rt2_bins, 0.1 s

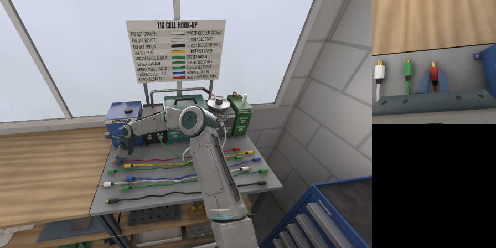R 599 386 17, 2 50 -87, 100 -6 0, 17. Base. Head -11 37. Camera 10 135 654, 79 -15 -60, -18 -98 0

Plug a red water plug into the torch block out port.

0 125 123 139 126 126 123 254 128 128 128 128 128
